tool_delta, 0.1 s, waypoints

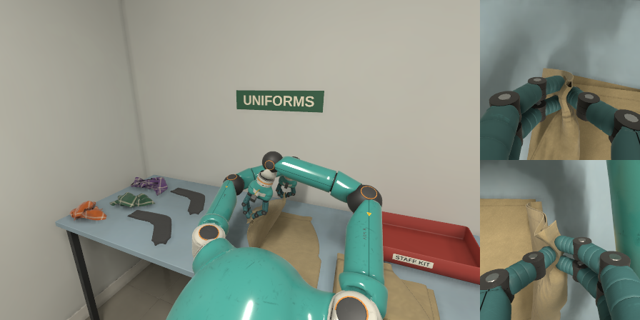R 27 507 875, -32 93 17, -87 -36 34, 0, tips 0 -12 145, 12 3 146, -12 2 146. L 211 613 1249, -11 88 47, 92 26 -28, 0, tips 0 13 144, 12 -3 146, -12 -3 146. Base. Camera 735, -1 32 95, 100 3 0

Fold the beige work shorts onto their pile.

R502488505497500501500t500531481i500477486m500477486 L498505503502500501500t500472484i500524486m500523486 B500500500
